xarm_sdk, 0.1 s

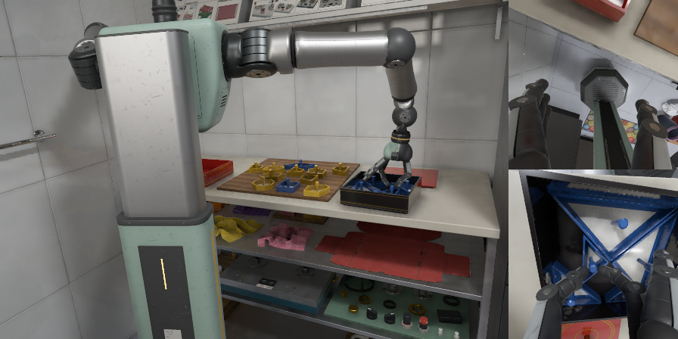R 336 -643 68, 4 12 -99, 27 95 13, 13, tips 0 -16 146, 23 91 139, 0 15 147, -23 95 136. L 372 135 165, 0 0 -100, -4 -100 0, 126, tips 0 76 145, 23 -74 147, 0 -74 147, -23 -74 147. Base. Camera -952 -377 495, 95 16 -27, 15 -99 -7
right.set_servo_cartesian([335.5, -643.1, 67.7, 172.7, 0.2, 164.0])
right.set_gripper_position(87)
right.move_thumb(0.0, -15.8, 145.6)
right.move_index(23.0, 91.0, 138.6)
right.move_middle(0.0, 14.8, 147.2)
right.move_ring(-23.0, 94.9, 135.8)
left.set_servo_cartesian([371.7, 134.8, 165.5, 180.0, -0.2, -2.4])
left.set_gripper_position(850)
left.move_thumb(0.0, 75.7, 144.9)
left.move_index(23.0, -74.0, 146.6)
left.move_middle(0.0, -74.0, 146.6)
left.move_ring(-23.0, -74.0, 146.6)
base.move(0.0, 0.0, 0.0)

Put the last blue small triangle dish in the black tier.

right.set_servo_cartesian([340.6, -627.1, 95.4, 173.0, 0.4, 167.0])
right.set_gripper_position(154)
right.move_thumb(0.0, -21.8, 144.6)
right.move_index(23.0, 95.0, 135.6)
right.move_middle(0.0, 20.7, 146.2)
right.move_ring(-23.0, 97.9, 133.8)
left.set_servo_cartesian([371.5, 135.1, 165.6, 180.0, -0.2, -2.4])
